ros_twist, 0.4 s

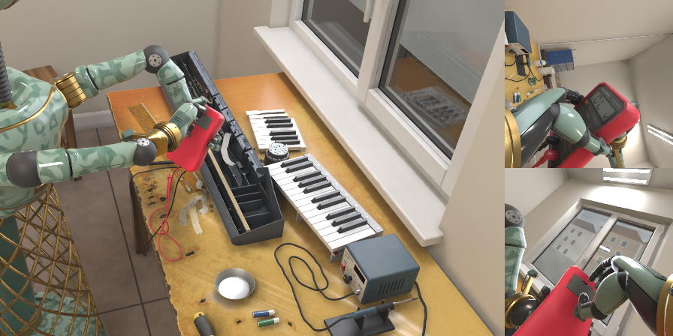R 452 181 349, 3 79 -62, 23 59 77, 15, tips 14 19 90, 14 57 91, 5 36 62. L 446 189 308, -8 -76 65, -97 20 11, 77, tips 11 2 105, 16 -88 103, 3 -86 106. Camera 962 -757 1068, -29 73 -62, 90 42 8

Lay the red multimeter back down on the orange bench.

right_twist: {linear: {x: 0.004, y: 0.017, z: -0.012}, angular: {x: 0.01, y: 0.00, z: -0.01}}
right_gripper: {position: 0.018}
right_thumb: {thumb_x: 0.000, thumb_y: 0.000, thumb_z: 0.000}
right_index: {index_x: 0.000, index_y: 0.000, index_z: 0.000}
right_middle: {middle_x: 0.000, middle_y: 0.000, middle_z: 0.000}
left_twist: {linear: {x: 0.000, y: 0.000, z: 0.000}, angular: {x: 0.00, y: 0.00, z: 0.00}}
left_gripper: {position: 0.062}
left_thumb: {thumb_x: 0.000, thumb_y: 0.000, thumb_z: 0.000}
left_index: {index_x: 0.000, index_y: 0.000, index_z: 0.000}
left_middle: {middle_x: 0.000, middle_y: 0.000, middle_z: 0.000}
